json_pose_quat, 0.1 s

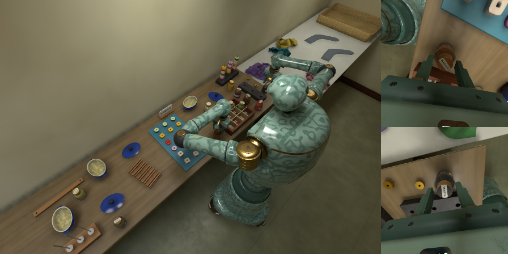R 375 -514 943, 0 -1 -100, -100 -2 0, 48. L 340 70 942, -1 -1 -100, 98 18 -1, 47. Base. Camera -43 697 1958, 41 -41 -82, -68 -73 2
{"right": {"position": [0.375, -0.514, 0.943], "rotation": [0.002, 0.713, -0.701, 0.004], "gripper": 0.048}, "left": {"position": [0.340, 0.070, 0.942], "rotation": [0.003, -0.641, -0.768, 0.006], "gripper": 0.047}, "base": [0.000, 0.000, 0.000]}

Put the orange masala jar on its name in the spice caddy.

{"left": {"position": [0.341, 0.070, 0.942], "gripper": 0.014}}
